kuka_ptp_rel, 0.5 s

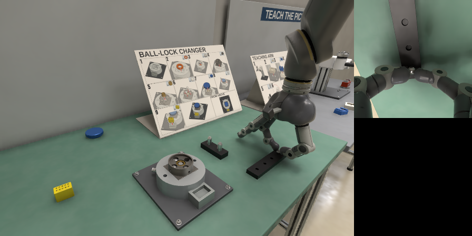R joints 14 43 -8 109 4 33 -44, 543 -181 20, 0 0 -100, 100 9 0, 5, tips 0 -17 158, 30 114 166, 0 12 160, -30 118 162. Torso joints 783. Base. Camera 232 264 337, 83 -35 -43, -39 -92 1

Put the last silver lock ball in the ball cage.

PTP_REL {A1 -4.58, A2 -6.98, A3 -1.59, A4 2.17, A5 -3.49, A6 5.96, A7 1.84}
GRIP(0.0)
SET_index({index_x 0.0, index_y -5.5, index_z 3.5})
SET_ring({ring_x 0.0, ring_y -12.5, ring_z 8.5})
